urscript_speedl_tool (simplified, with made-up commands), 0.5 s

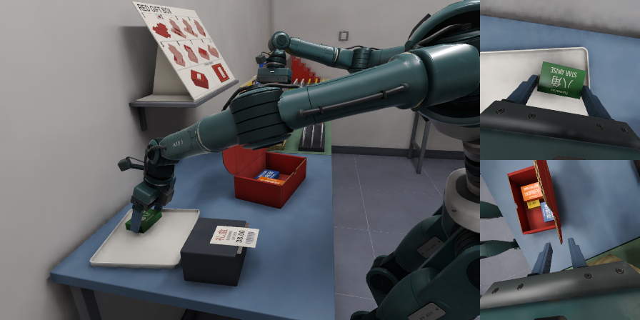R 95 228 1034, -16 94 -30, -87 1 49, 32. L -259 427 674, -38 91 15, 37 0 93, 85. Base. Camera 453, -2 38 92, 100 4 0

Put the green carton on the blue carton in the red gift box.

right: speedl(in_tool([0.000, 0.000, 0.000, 0.00, 0.00, 0.00]), a=5)
right: rq_move(181)
left: speedl(in_tool([0.000, 0.000, 0.000, 0.00, 0.00, 0.00]), a=5)
left: rq_move(77)
set_base([0.000, 0.000, 0.000])
